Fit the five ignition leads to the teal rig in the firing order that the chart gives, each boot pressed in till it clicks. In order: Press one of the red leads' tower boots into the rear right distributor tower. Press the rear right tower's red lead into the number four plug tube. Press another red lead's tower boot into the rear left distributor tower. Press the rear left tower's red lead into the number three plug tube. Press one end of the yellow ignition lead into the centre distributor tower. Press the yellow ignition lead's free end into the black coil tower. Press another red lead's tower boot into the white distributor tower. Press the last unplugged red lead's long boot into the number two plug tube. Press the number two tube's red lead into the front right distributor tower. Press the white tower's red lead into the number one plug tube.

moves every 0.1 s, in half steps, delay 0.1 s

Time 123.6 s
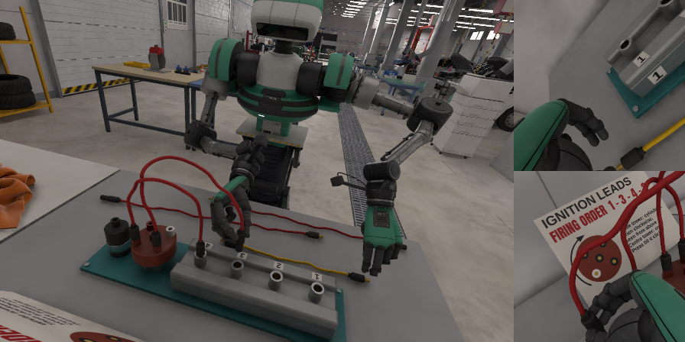C529 R501591348539554425411500454012t515534624i524562625m505560625r490543556l478542551e458585464 L580611355515599496527500596031t515477624i524430625m507429625r490460566l478461560e640538437

hold
hold
hold
Rt503527489m501489495
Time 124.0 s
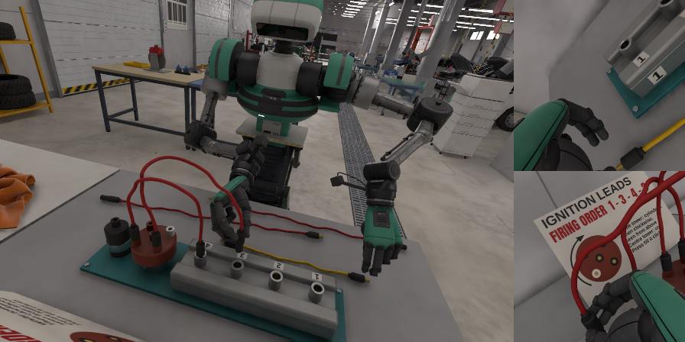C529 R501591348539554425411500454012t515534624i524562625m505560625r490543556l478542551e458585464 L580611355515599496527500596031t515477624i524430625m507429625r490460566l478461560e640538437

hold
hold
hold
Rt503526489
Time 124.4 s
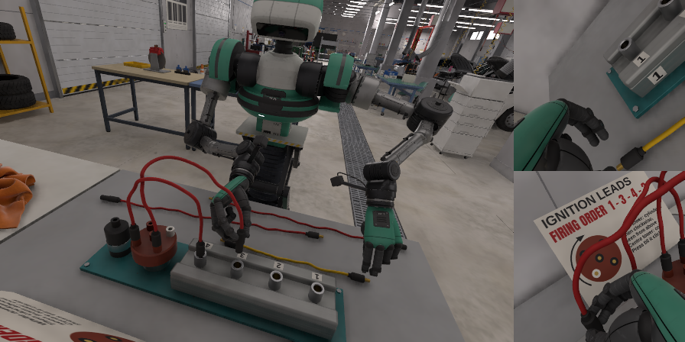C529 R501591348539554425411500454012t515534624i524561625m507560625r490543556l478542551e458585464 L580611355515599496527500596031t515477624i524430625m507429625r490460566l478461560e640538437

hold
Rt503525490i497485494m499490495
Rm499489495
hold
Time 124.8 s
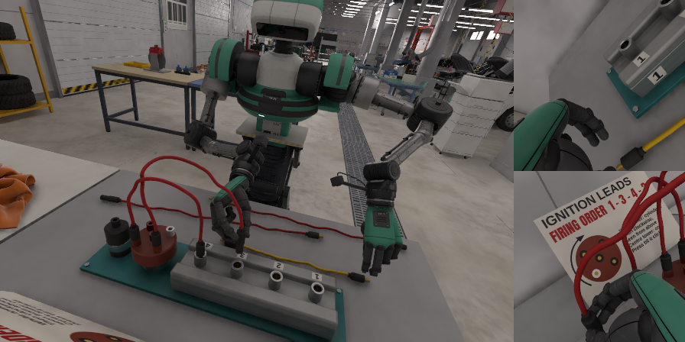C529 R501591348539554425411500454012t515534624i524561625m507560625r490543556l478542551e458585464 L580611355515599496527500596031t515477624i524430625m507429625r490460566l478461560e640538437

Rt504526489
hold
hold
Rt504527488i497484494m499488494
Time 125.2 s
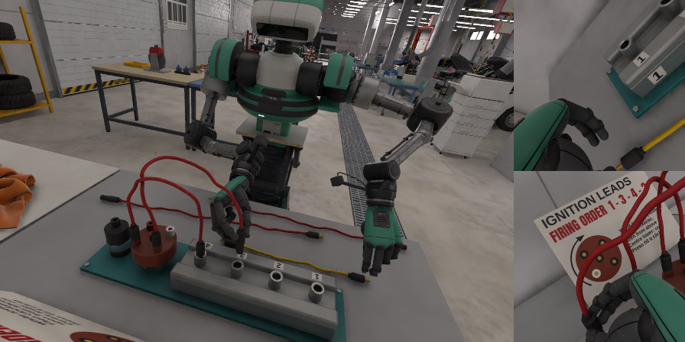C529 R501591348539554425411500454012t514534624i524561625m507560625r490543556l478542551e458585464 L580611355515599496527500596031t515477624i524430625m507429625r490460566l478461560e640538437

hold
hold
Rt505528488
hold
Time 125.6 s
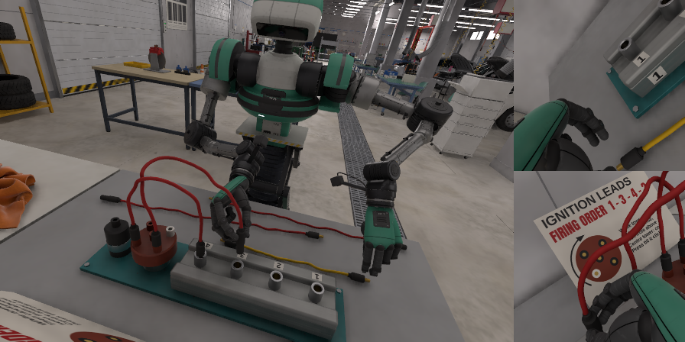C529 R501591348539554425411500454011t514535624i524561625m506560625r490543556l478542551e458585464 L580611355515599496527500596031t515477624i524430625m507429625r490460566l478461560e640538437

hold
hold
hold
hold
